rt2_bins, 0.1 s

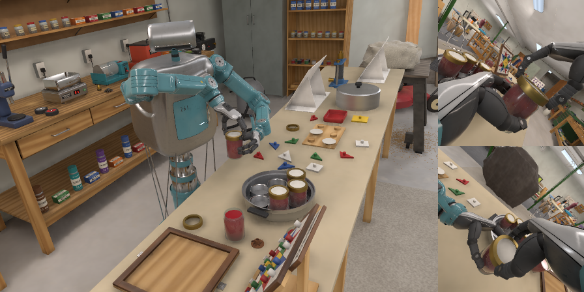R 449 -43 227, 0 1 -100, 98 18 0, 65, tips 15 6 124, 24 87 125, 6 86 126. L 452 -36 166, -34 -94 -9, -94 34 0, 62, tips 15 -8 124, 24 -85 125, 6 -85 125. Base. Camera 1367 -979 818, -66 61 -44, 70 70 -8

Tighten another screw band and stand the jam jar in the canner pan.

0 127 128 128 129 128 90 120 128 128 128 128 128 128 128 128 128 127 128 128 128 128 134 128 128 128 128 128 128 128 128 128 128 128 128 128
